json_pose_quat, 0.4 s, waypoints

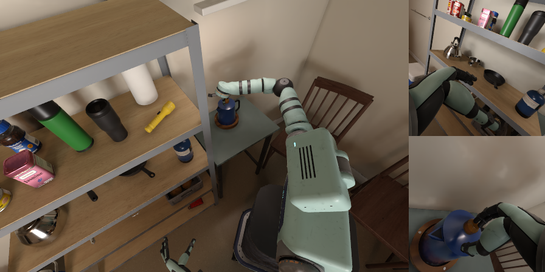R 487 -562 220, 0 -3 -100, 7 -100 3, 45, tips 13 11 105, 18 69 105, 3 69 104. L 415 241 312, 27 -88 -39, -95 -31 2, 81, tips 13 10 103, 18 -89 104, 3 -89 105. Base. Camera 243 260 1023, 28 -53 -80, -93 -34 -10
{"right": {"position": [0.487, -0.562, 0.220], "rotation": [0.014, 0.999, 0.036, 0.002], "gripper": 0.045, "thumb": [0.013, 0.011, 0.105], "index": [0.018, 0.069, 0.105], "middle": [0.003, 0.069, 0.104]}, "left": {"position": [0.415, 0.241, 0.312], "rotation": [0.334, 0.677, -0.485, 0.441], "gripper": 0.081, "thumb": [0.013, 0.010, 0.103], "index": [0.018, -0.089, 0.104], "middle": [0.003, -0.089, 0.105]}, "base": [0.000, 0.000, 0.000]}

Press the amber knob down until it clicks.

{"right": {"position": [0.487, -0.569, 0.228], "rotation": [-0.001, 0.999, 0.035, -0.002], "gripper": 0.043, "thumb": [0.013, 0.010, 0.105], "index": [0.018, 0.067, 0.106], "middle": [0.003, 0.066, 0.106]}, "left": {"position": [0.418, 0.237, 0.312], "rotation": [0.333, 0.677, -0.486, 0.441]}}
